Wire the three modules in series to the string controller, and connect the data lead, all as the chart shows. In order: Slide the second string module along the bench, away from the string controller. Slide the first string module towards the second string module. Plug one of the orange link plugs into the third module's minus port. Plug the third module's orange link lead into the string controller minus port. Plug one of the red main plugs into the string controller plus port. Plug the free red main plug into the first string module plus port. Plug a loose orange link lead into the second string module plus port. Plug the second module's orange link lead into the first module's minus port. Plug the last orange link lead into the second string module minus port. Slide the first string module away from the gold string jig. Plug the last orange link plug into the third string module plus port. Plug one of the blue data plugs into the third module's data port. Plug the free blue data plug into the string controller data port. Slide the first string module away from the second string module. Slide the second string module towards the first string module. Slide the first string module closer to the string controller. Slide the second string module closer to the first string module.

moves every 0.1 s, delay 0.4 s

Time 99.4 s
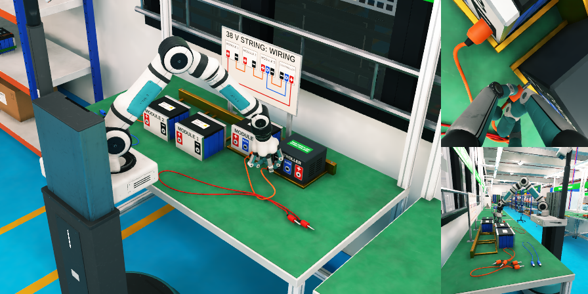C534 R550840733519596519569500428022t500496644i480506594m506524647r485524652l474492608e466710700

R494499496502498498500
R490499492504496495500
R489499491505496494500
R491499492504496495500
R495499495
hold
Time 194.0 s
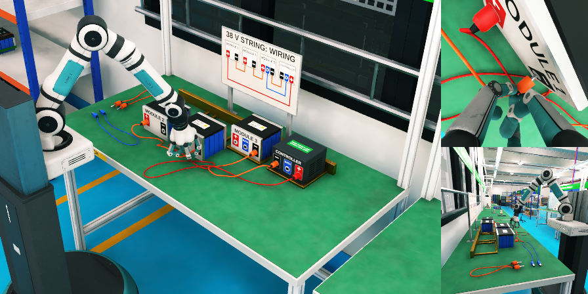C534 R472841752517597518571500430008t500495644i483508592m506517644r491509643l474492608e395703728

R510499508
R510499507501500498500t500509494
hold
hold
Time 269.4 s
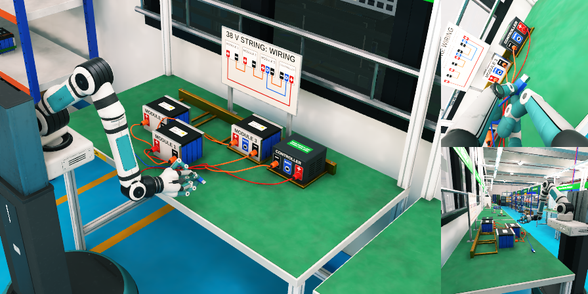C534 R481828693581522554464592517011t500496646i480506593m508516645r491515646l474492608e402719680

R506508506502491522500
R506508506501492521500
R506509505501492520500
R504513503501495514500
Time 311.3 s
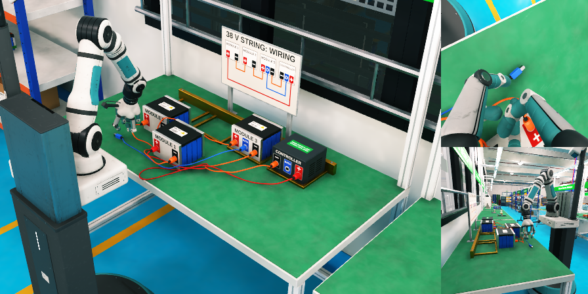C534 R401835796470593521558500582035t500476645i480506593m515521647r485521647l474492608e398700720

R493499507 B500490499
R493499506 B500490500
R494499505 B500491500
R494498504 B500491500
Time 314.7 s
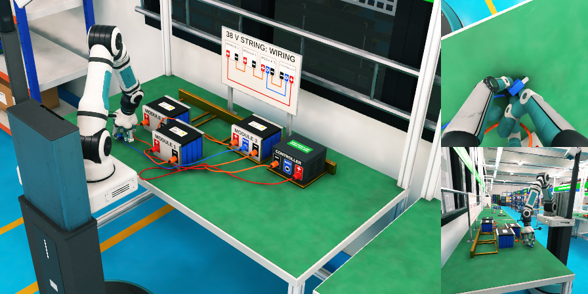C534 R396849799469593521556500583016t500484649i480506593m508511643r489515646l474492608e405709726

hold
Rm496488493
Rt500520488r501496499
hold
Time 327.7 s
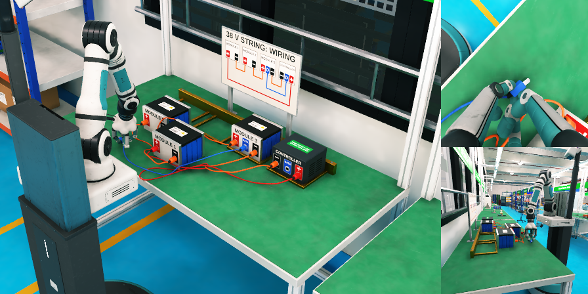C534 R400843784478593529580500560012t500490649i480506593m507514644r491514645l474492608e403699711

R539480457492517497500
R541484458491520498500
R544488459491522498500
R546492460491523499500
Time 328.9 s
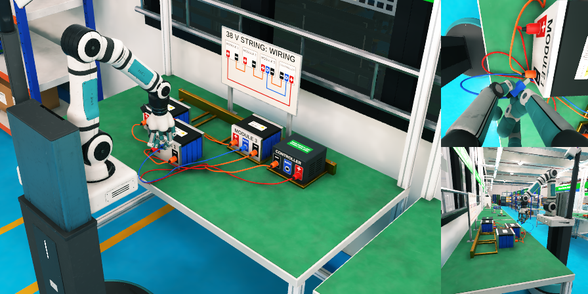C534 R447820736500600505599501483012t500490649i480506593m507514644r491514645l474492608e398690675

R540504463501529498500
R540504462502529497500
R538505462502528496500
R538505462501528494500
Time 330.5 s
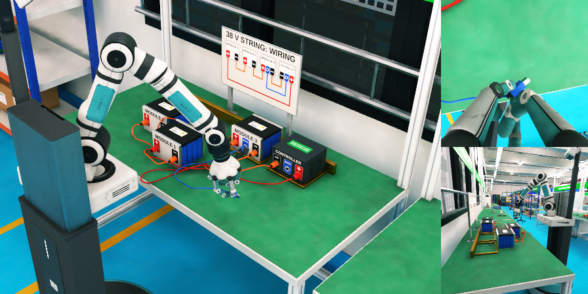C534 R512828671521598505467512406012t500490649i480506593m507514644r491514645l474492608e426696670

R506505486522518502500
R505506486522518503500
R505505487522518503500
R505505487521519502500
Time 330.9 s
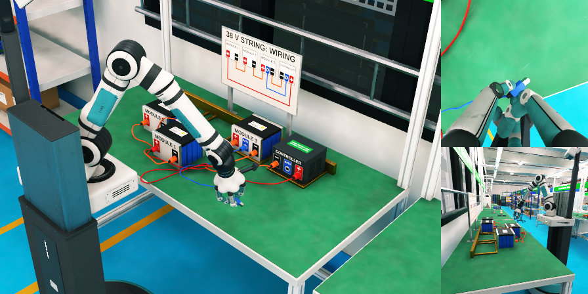C534 R516830665522593528441536428012t500490649i480506593m507514644r491514645l474492608e433699663

R505505487521519502500
R505505487522518502500
R505506487522518503500
R504506488522518503500
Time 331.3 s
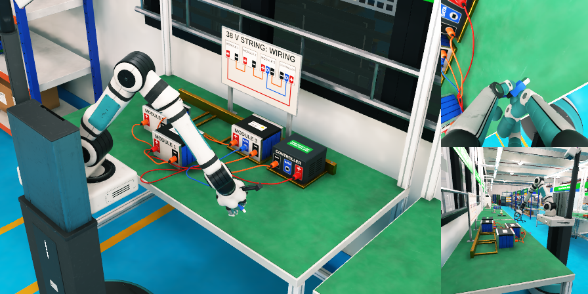C534 R519832660529583548425551457012t500490649i480506593m507514644r491514645l474492608e439704653

R504505489521518502500
R504505489521518502500
R504505489520517502500
R503504491516514502500
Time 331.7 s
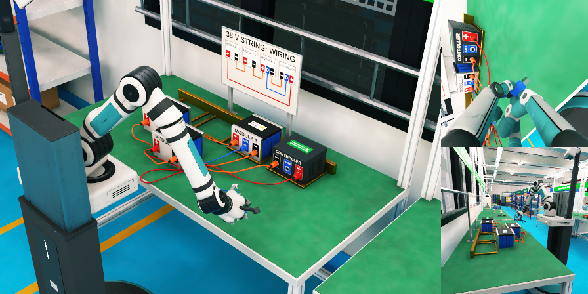C534 R522834654544563564416555503012t500490649i480506593m507514644r491514645l474492608e444711643

R502503495511510501500
R500501498506505501500
hold
hold
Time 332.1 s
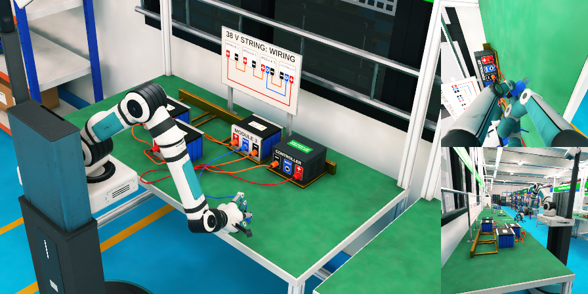C534 R525836649559544567421545541012t500490649i480506593m507514644r491514645l474492608e448719634

hold
hold
hold
R499499503
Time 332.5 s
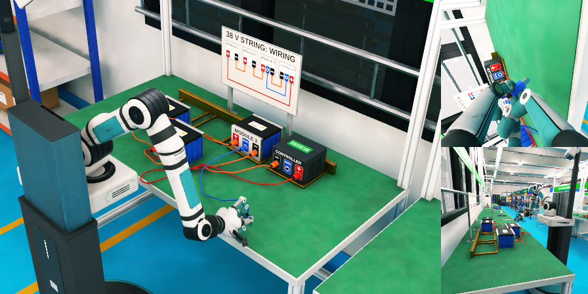C534 R525837647565538566424538553012t500490649i480506593m507514644r491514645l474492608e449721631

hold
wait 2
R495508498500502499500
R493517495500503498500
R494518496
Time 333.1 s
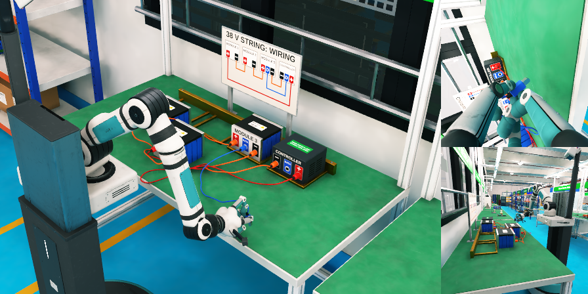C534 R525837648565538566424538553012t500490649i480506593m507514644r491514645l474492608e450721632

R497513498
R498507500
hold
hold
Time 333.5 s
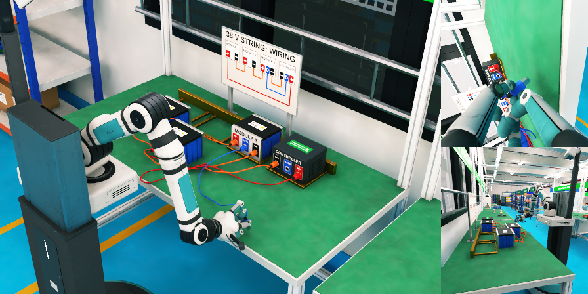C534 R524842646567537564426540555012t500490649i480506593m507514644r491514645l474492608e451724630

Rt500490503m503504500r496505500
Rt500489502m504505500
Rt500488502
Rt500488502m504505499r496505500
Rt500488501m504505500r499502500
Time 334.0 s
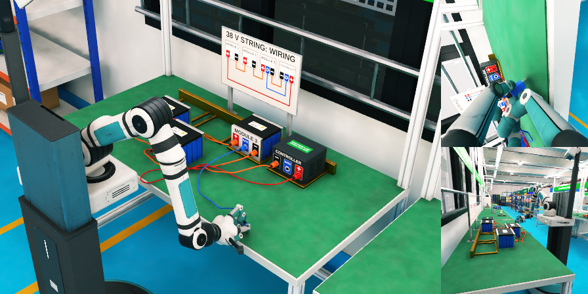C534 R523844646567537564426540555012t500490649i480506593m507514644r491514645l474492608e452726628

Rt500488501m505505500r500501500
Rt500493500m507507502r501499500
Rt500498499m509509504
Rm510509505
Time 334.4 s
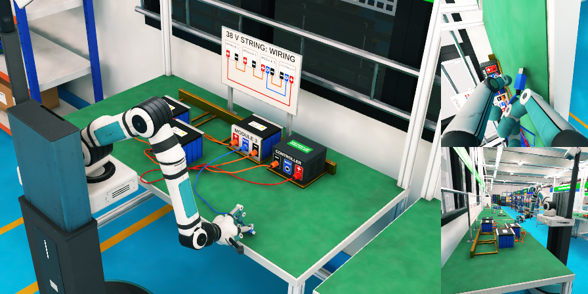C534 R523844646567537564426540555027t500477652i480506593m509517643r487519645l474492608e452726628

Rm510507505
hold
Rt500499500m509504504
Rm509503503
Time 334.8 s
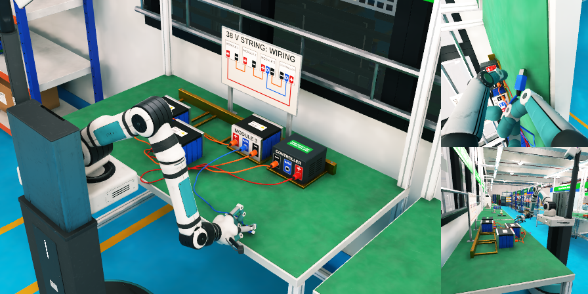C534 R523844646567537564426540554036t500467652i480506593m510519642r487520645l474492608e452726628

R495500504m508501503
R492498507m506500501
R490498510m502501499
R489499512m497502498
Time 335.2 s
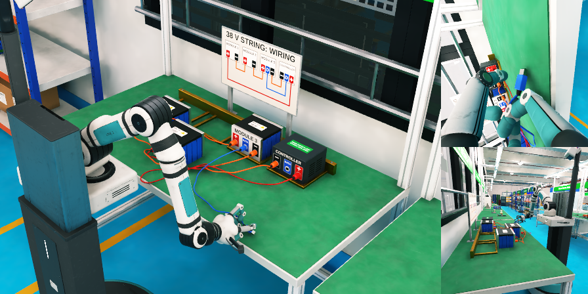C534 R523844646567537564426539554038t500467651i480506593m513521645r487519645l474492608e452726628

R489500512498500502500m493503497
R489499509494500505500m490503496
R491499503488500509500t500502500m494501498r500500501
R493499498483500514500t500505498m501498502r500499501
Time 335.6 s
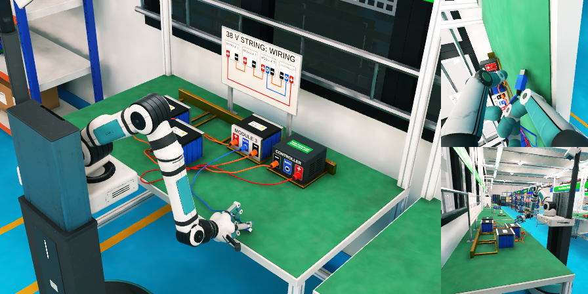C534 R520843649567537564426540554038t500467651i480506593m516519645r487519645l474492608e451724629

R495498496481500516500t500507497m504495502r500499501
R496496497480500516500t500506496m504495502r500499501
R497493498480500516500t500504497m503498502
R498488499481500516500t500504497
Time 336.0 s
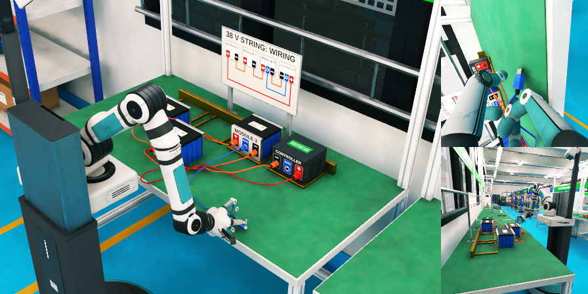C534 R517844651564548560423539551037t500467651i480506593m507522642r487519645l474492608e448718634

R500487500483499514500t500503498m501500502
R501489501485499511500
R501491501486498510500t500500501
R502491501486492507500t500498501
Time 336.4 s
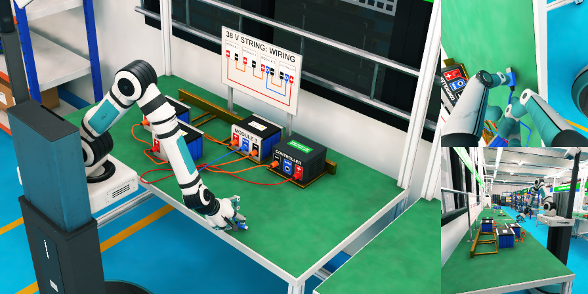C534 R514843649546580539413531539030t500475647i480506593m512518645r487519646l474492608e440706647

R504493501486485504500
R504496502487480502500t500499500
R504496502488478501500
R504497502489478501500
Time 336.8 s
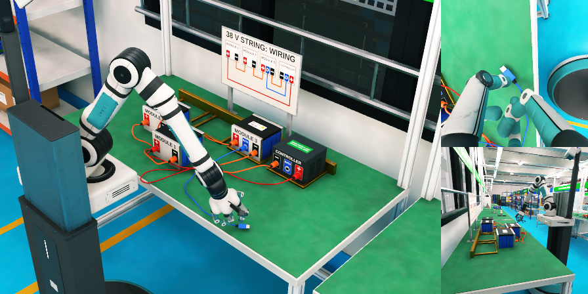C534 R514838649531593521408524530029t500477646i480506593m513518647r487518646l474492608e435701656

R504497502489478500500
R504497503489477500500
R504496503490477500500
R504496503490478500500
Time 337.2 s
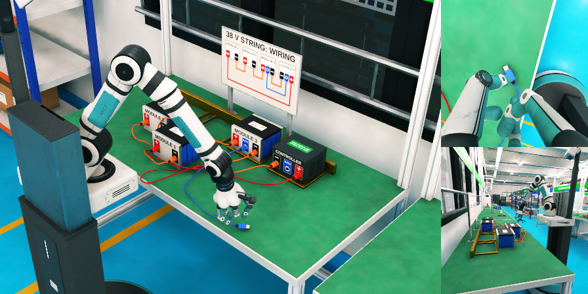C534 R516837649524596511403525497030t500476647i480506593m513518647r487518646l474492608e435700660

R504497502489478500500
R504497502489478500500
R504497503490478500500
R504497502491480499500
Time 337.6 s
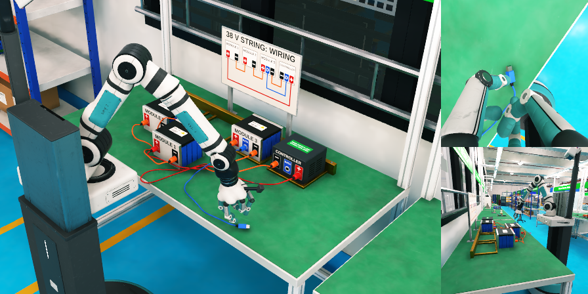C534 R518835650521598503411521460030t500476646i480506593m513518647r487518646l474492608e436700662

R503497502492484499500
R501498501496491500500
R500499500499497500500
hold
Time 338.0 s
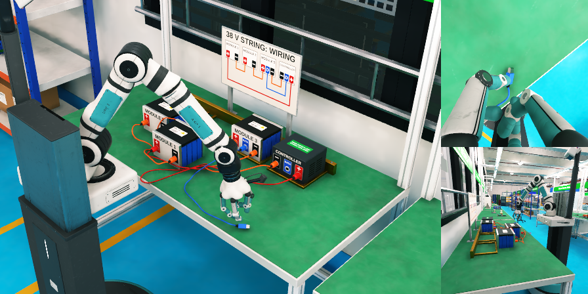C534 R521834651522597495429512430030t500476646i480506593m513518647r487518646l474492608e437700665

hold
hold
hold
hold
R499499499
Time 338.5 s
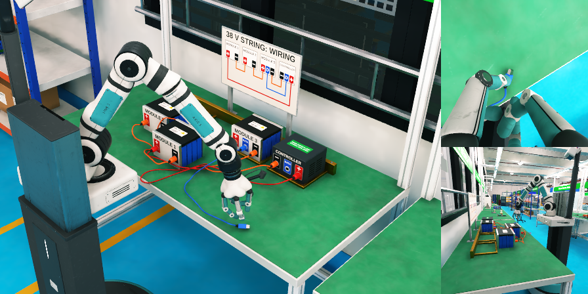C534 R522834651523597492438508422030t500476646i480506593m513518647r487518646l474492608e436700666

hold
hold
hold
Rt500494500m499498500r501498500
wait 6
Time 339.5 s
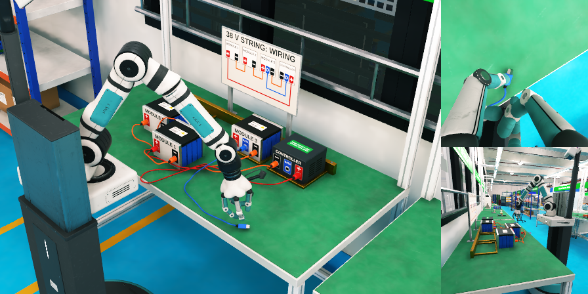C534 R521834651523597492438508422031t500471647i480506593m512517647r488517646l474492608e436700666

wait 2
R497501498503493499500
R495502496506486498500
R495502494507484497500
R496502494507484497500
R496503495507484498500
R496503495508482497500
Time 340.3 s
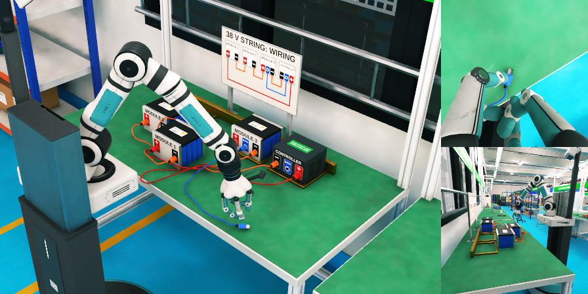C534 R521834651524597495441510420031t500470647i480506593m512516647r488517646l474492608e436700665

R495503494509479497500
R495503493509479496500
R496503494509481496500
R497502496507485497500
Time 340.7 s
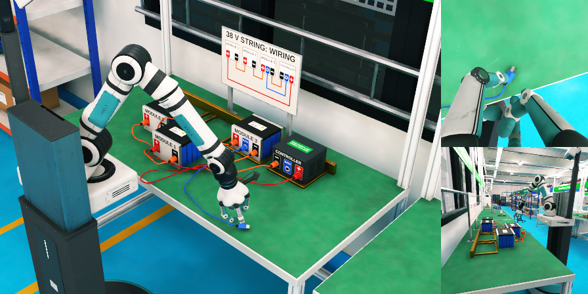C534 R519835649527596511462521410031t500470647i480506593m512516647r488517646l474492608e436701660

hold
hold
hold
hold
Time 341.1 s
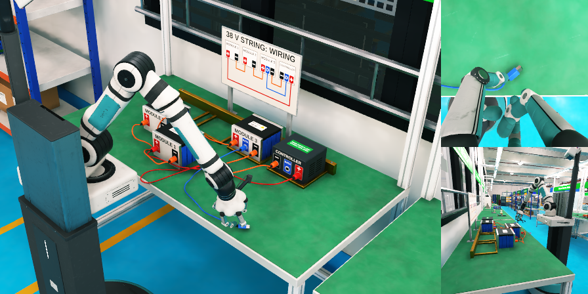C534 R518837647526591531491534407031t500470647i480506593m512516647r488517646l474492608e439704653

R501509506499502500500
R504518511497504501500
R505520511497504501500
R504516508499503500500
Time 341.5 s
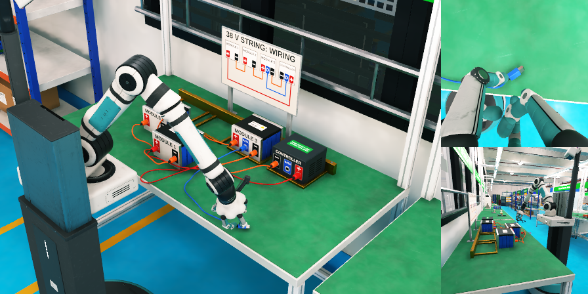C534 R517837647525590535497537407031t500470647i480506593m512516647r488517646l474492608e440705652

R503514505
R503512504
R501507503
hold
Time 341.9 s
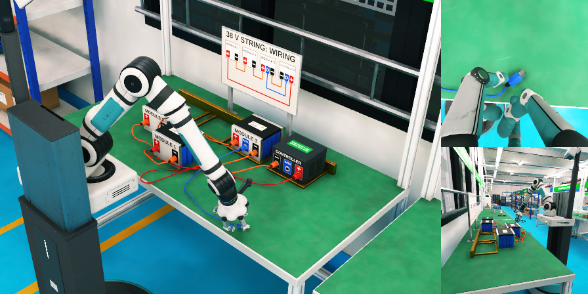C534 R519843650525591532493534406031t500470647i480506593m512516647r488517646l474492608e444707653

Rr497503502
Rr496504503
Rr495504504
R499501501r494504504
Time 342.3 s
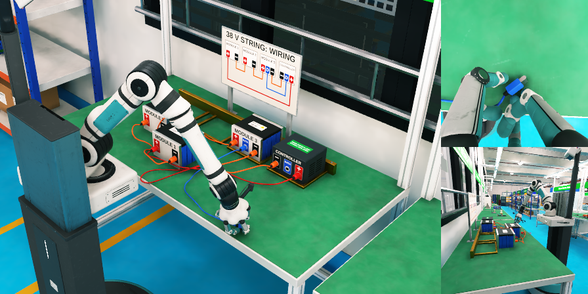C534 R520849652525591531492534406030t500470646i480506593m512516647r489515645l474492608e447709652

R499502501r493505504
Rr492507504
R500502501500500500500r490509504
Rr489510505
hold
Rr490511505
Rt500508503m496495500r497504503
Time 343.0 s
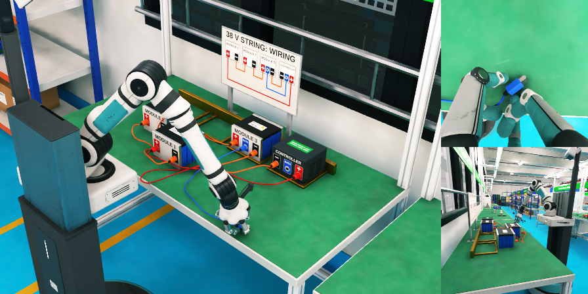C534 R520848651526591531492534406030t500470647i480506593m512516647r490515646l474492608e447709652

Rm492489493r505493498
Rt500510501m492489493r506492497
Rt500511498m492489492
Rt500510497m493491494
Rt500517494m493491493
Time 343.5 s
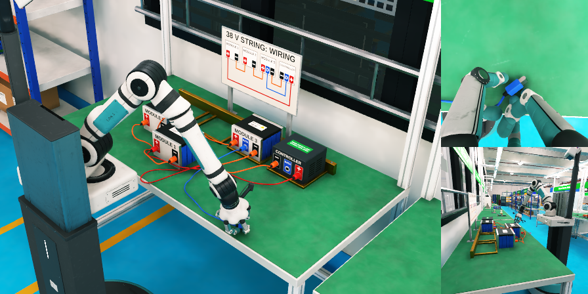C534 R521848652526592531492534406029t500471647i480506593m511516647r488515646l474492608e447709653

Rt500522490
Rt500524487
Rt500526484
Rt500526484r504495497
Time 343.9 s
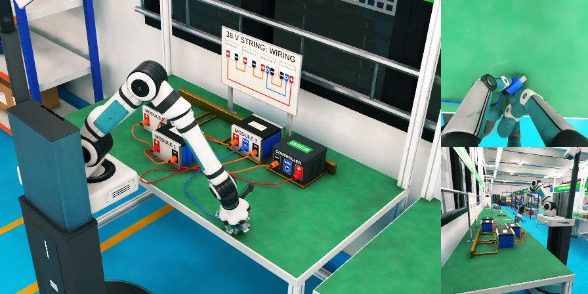C534 R521849652526591531492534406012t500478650i480506593m505506642r492509644l474492608e448710652

Rt500526483r504493497
hold
hold
R498501502493500501500t500502498
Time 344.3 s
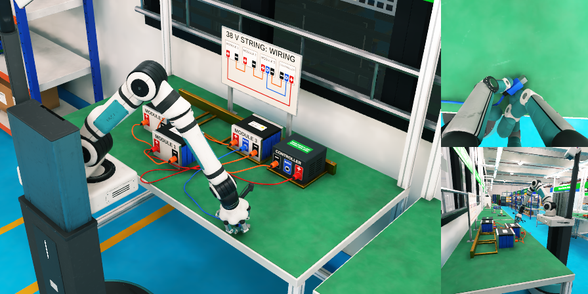C534 R521849652526591531492534406012t500483649i480506593m504509642r491512646l474492608e447710652

R498500504487500502500t500504497r503494497
R499500505485500502500t500506496
R499499505485500502500t500512494
R499499505485500502500t500518491
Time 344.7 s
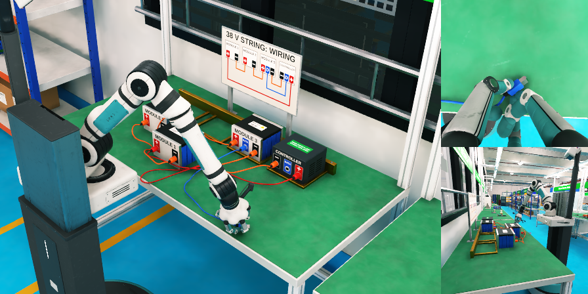C534 R521849652526591531492534406012t500484648i480506593m503511643r491513646l474492608e447710652

R500499505485500501500t500522488
R500499504486500501500t500506498
R500500504486500502500t500509496r503495497
R500500503486500502500t500512495r503494497
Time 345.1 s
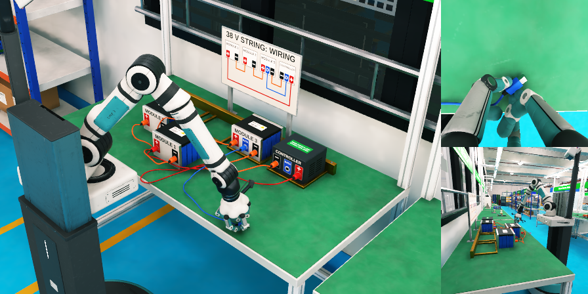C534 R520849653523597512491514401012t500480649i480506593m504507642r491510645l474492608e446707659

R500500503486500501500t500517492
R500501502490500500500t500521489
R499502500495500500500t500523486
hold
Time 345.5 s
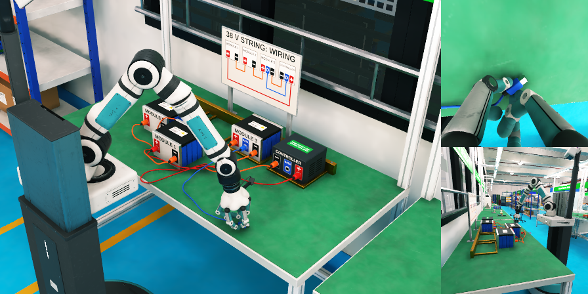C534 R520849654520597491491493401012t500481649i480506593m503508642r491510646l474492608e446706666

R499501498
hold
Rt500495500m500497497r499502500
Rt500491500m504505500r498503500
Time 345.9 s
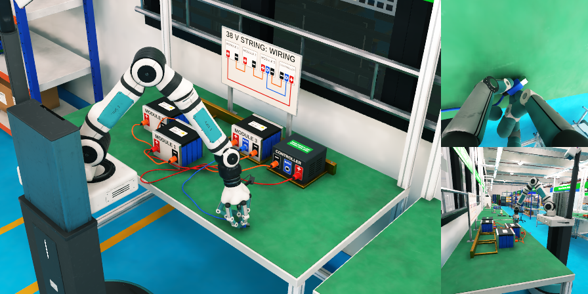C534 R521848655520595478492479403012t500484648i480506593m503510643r490512647l474492608e447707670

Rt500491499r497504500
Rt500489499m504506500r498502500
Rt500493500m504506500r500500501
Rt500498502m504505499r501499500
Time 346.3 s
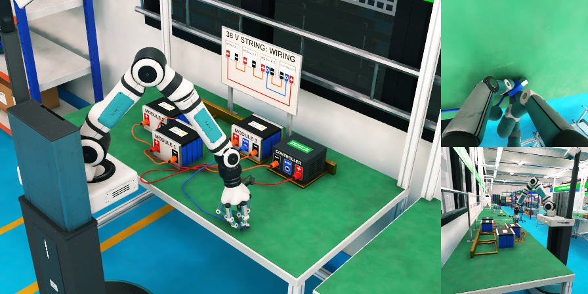C534 R521849655520595477492478403014t500485647i480506593m502512643r490514647l474492608e448707670

Rt500506502m503505499r501498500
Rt500506502
Rm501502500
hold
